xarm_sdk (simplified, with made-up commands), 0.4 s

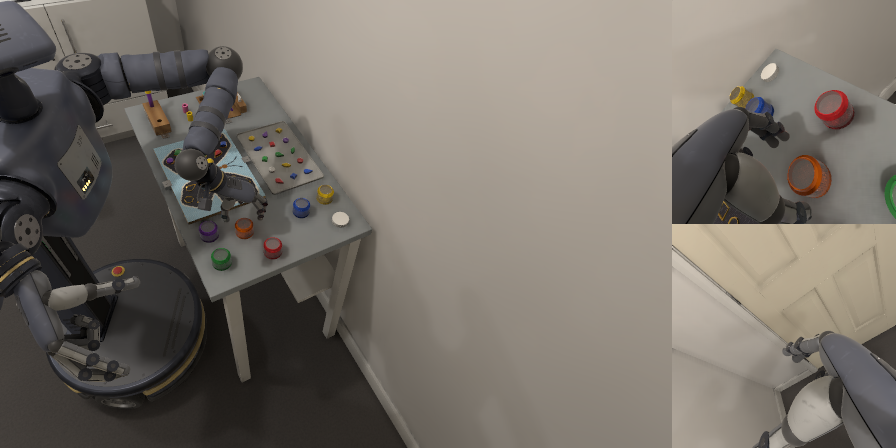R 373 -434 428, 89 18 -41, 5 -95 -31, 96, tips 15 -12 123, 24 105 124, 6 106 125, -10 40 66, -21 39 60. L 455 40 73, 0 0 -100, -97 -25 0, 72, tips 15 -3 124, 24 -90 126, 6 -91 125, -10 -40 66, -22 -39 59. Base. Camera 598 -685 1021, 9 60 -79, 99 0 11
right.set_servo_cartesian([373.4, -434.5, 428.0, -142.9, -58.8, -29.8])
right.set_gripper_position(850)
right.move_thumb(15.1, -12.3, 123.0)
right.move_index(23.9, 105.4, 124.4)
right.move_middle(6.1, 106.3, 125.3)
right.move_ring(-10.1, 40.4, 65.9)
right.move_little(-21.4, 38.7, 60.0)
left.set_servo_cartesian([454.5, 39.7, 73.4, -179.9, 0.1, -75.6])
left.set_gripper_position(637)
left.move_thumb(15.2, -3.4, 124.5)
left.move_index(23.9, -90.1, 125.5)
left.move_middle(6.0, -90.7, 125.3)
left.move_ring(-9.7, -39.9, 65.9)
left.move_little(-21.6, -39.0, 59.3)
base.move(0.0, 0.0, 0.0)

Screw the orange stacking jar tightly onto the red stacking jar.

right.set_servo_cartesian([373.3, -434.5, 428.0, -142.9, -58.8, -29.8])
right.move_thumb(14.9, -12.0, 123.1)
right.move_index(24.0, 105.4, 124.3)
right.move_ring(-10.1, 40.6, 65.8)
right.move_little(-21.4, 38.7, 60.2)
left.set_servo_cartesian([454.6, 39.5, 50.4, -179.9, 0.1, -75.5])
left.set_gripper_position(502)
left.move_thumb(15.3, -11.3, 124.4)
left.move_index(23.9, -82.2, 125.5)
left.move_middle(6.0, -81.7, 125.3)
left.move_ring(-9.8, -39.9, 65.8)
left.move_little(-21.5, -38.9, 59.1)
